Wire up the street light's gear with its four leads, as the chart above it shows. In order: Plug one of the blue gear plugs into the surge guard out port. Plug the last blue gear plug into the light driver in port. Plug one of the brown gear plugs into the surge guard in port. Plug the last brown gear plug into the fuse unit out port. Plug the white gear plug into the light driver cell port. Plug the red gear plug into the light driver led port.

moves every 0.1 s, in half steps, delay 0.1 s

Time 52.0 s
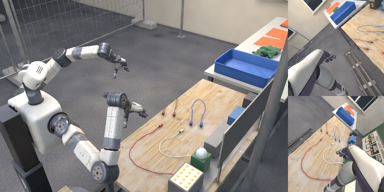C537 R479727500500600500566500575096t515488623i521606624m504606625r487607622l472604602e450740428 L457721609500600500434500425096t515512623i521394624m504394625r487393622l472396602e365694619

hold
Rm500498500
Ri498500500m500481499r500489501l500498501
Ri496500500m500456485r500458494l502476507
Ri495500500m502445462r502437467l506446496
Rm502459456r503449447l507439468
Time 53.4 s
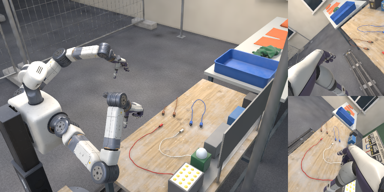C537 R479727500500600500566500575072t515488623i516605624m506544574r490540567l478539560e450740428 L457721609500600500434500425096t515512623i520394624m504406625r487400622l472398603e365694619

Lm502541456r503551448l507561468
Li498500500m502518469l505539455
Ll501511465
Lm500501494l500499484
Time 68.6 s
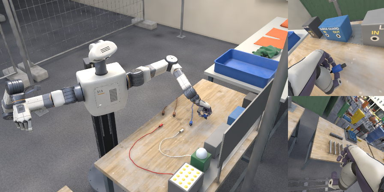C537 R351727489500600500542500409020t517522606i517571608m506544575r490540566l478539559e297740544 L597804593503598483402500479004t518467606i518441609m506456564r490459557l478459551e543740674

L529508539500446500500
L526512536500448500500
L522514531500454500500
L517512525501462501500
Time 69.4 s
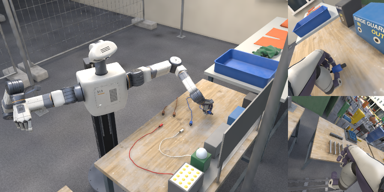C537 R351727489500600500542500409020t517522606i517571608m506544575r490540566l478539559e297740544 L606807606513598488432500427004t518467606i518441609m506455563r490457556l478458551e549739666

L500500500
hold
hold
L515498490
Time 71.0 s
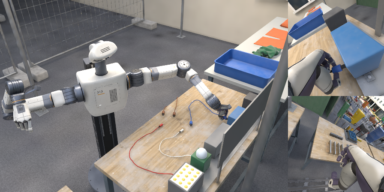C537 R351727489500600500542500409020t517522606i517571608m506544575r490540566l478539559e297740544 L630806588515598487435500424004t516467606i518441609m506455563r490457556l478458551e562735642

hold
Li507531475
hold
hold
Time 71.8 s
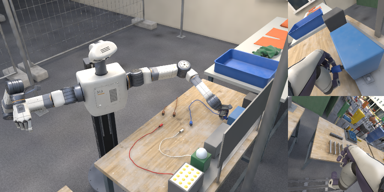C537 R350727489500600500542500409020t517522606i517571608m506544575r490540566l478539559e297740544 L631806588515598487435500424004t514466606i518440609m506455563r490457556l478458551e562735641

L500500497
L501498499
L500496500
L500498500
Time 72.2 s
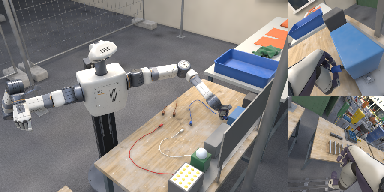C537 R350727489500600500542500409020t517522606i517571608m506544575r490540566l478539559e297740544 L630806588515598487435500424004t514466606i518440609m506455563r490457556l478458551e562735641

L500500500
L497502500
L499500499
L503500497
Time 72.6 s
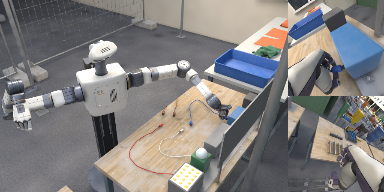C537 R351727489500600500542500409020t517522606i517571608m506544575r490540566l478539559e297740544 L630805588515598487435500424004t515467606i518440609m506455563r490457556l478458551e562735642

L504500496t506479486i507531475
L504500496
hold
L504502496
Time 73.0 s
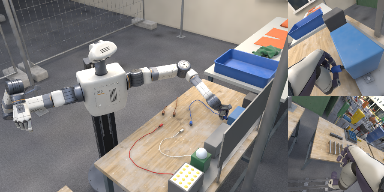C537 R350727489500600500542500409020t517522606i517571608m506544575r490540566l478539559e297740544 L630805588515598487435500424004t514467606i518440609m506455563r490457556l478458551e562735641

L502504496
L501504499
hold
L503500503
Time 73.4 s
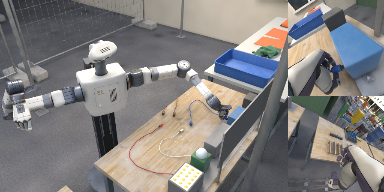C537 R350727489500600500542500409020t517522606i517571608m506544575r490540566l478539559e297740544 L630806588515598487435500424004t515467606i518440609m506455563r490457556l478458551e562735641

L503500503
hold
L500500503
L501500501
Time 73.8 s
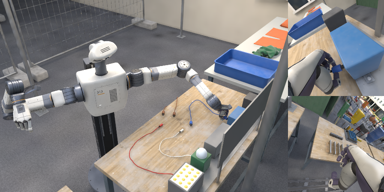C537 R351727489500600500542500409020t517522606i517571608m506544575r490540566l478539559e297740544 L630806588515598487435500424004t516467606i518440609m506455563r490457556l478458551e562735642

L503500500
L504500496
L504500496
L504498496
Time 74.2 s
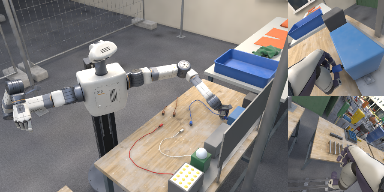C537 R351727489500600500542500409020t517522606i517571608m506544575r490540566l478539559e297740544 L631806588515598487435500424004t517467606i518440609m506455563r490457556l478458551e562735641

L504498496
L504500496
L504500496
L504500496503502500500
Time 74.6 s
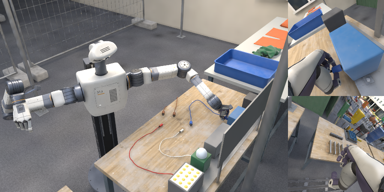C537 R350727489500600500542500409020t517522606i517571608m506544575r490540566l478539559e297740544 L631806588515598487435500424004t516467606i518440609m506455563r490457556l478458551e562735641

L505500493t504479487i508531474
L505500493
L505500493501502501500
hold
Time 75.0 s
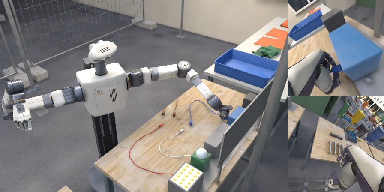C537 R350727489500600500542500409020t517522606i517571608m506544575r490540566l478539559e297740544 L632806588515598489434501425004t516467606i518440609m506455563r490457556l478458551e563735640

hold
L505500493500502500500
L503500495
L502500496
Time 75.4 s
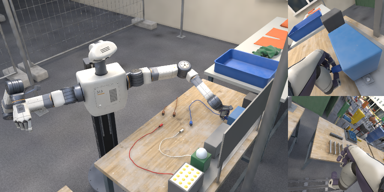C537 R350727489500600500542500409020t517522606i517571608m506544575r490540566l478539559e297740544 L632806588514598489433501426004t516467606i518440609m506455563r490457556l478458551e563735640

hold
L500498497
L499498499
L500498497
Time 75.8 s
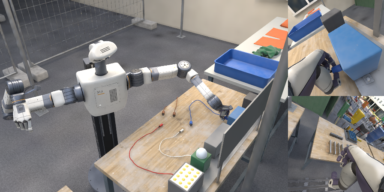C537 R350727489500600500542500409020t517522606i517571608m506544575r490540566l478539559e297740544 L631806588514598489433501426004t516467606i518440609m506455563r490457556l478458551e562735640

L499498499
hold
L500498497
L502500496
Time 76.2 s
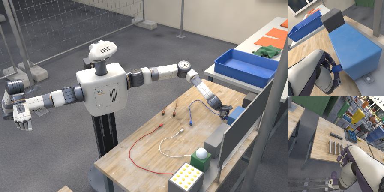C537 R351727489500600500542500409020t517522606i517571608m506544575r490540566l478539559e297740544 L631806588514598489433501426004t517467606i518440609m506455563r490457556l478458551e562735640

L503500495
hold
hold
L500498494
L499502496
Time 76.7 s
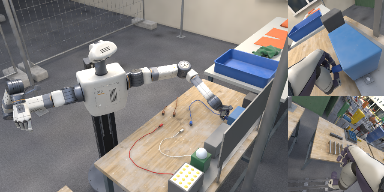C537 R350727489500600500542500409020t517522606i517571608m506544575r490540566l478539559e297740544 L631806588514598489433501426004t516467606i518440609m506455563r490457556l478458551e562735640

L500504497
L500502497
L500500500
L500502500
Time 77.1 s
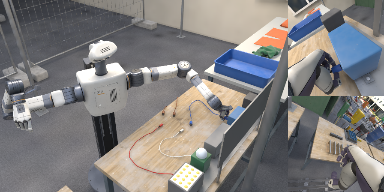C537 R350727489500600500542500409020t517522606i517571608m506544575r490540566l478539559e297740544 L631806588514598489433501426004t517467606i518440609m506455563r490457556l478458551e562735640

L503502500
L504502499
L504500496t503480488i508531473
hold
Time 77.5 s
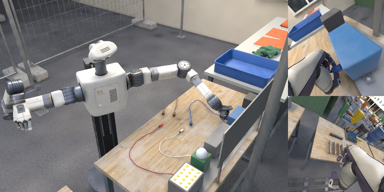C537 R350727489500600500542500409020t517522606i517571608m506544575r490540566l478539559e297740544 L631806588514598489433501426004t517467606i518440609m506455563r490457556l478458551e562735640

L504502499
L503502500
L501500501
L503498500
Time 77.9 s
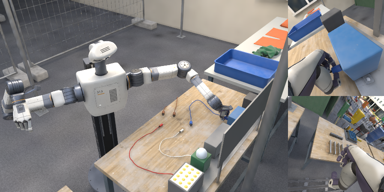C537 R350727489500600500542500409020t517522606i517571608m506544575r490540566l478539559e297740544 L632806588514598489433501426004t516467606i518441608m506455563r490457556l478458551e562735640

L503498503
L501496504
L504498502
hold
